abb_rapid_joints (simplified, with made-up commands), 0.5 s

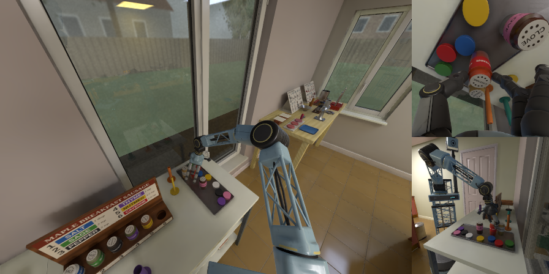R joints -2 62 45 83 -36 46 -129, 736 438 108, -3 24 -97, -100 -2 3, 48, tips 0 -38 176, 30 117 163, 0 34 178, -30 116 164. Torso joints 706. Base. Camera 28 219 929, 81 14 -57, 17 -99 0
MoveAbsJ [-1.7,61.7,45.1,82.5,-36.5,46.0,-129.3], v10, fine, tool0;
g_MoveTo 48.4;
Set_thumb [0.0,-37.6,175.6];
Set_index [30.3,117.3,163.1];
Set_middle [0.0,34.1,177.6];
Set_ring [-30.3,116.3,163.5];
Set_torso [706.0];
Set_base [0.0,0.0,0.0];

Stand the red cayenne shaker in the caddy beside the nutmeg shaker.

MoveAbsJ [-1.5,52.5,47.8,92.2,-34.0,45.1,-123.6], v300, fine, tool0;
g_MoveTo 33.7;
Set_thumb [0.0,-16.8,169.7];
Set_index [30.3,102.0,173.4];
Set_middle [0.0,5.2,167.6];
Set_ring [-30.3,101.4,173.1];
Set_base [0.2,0.0,0.0];
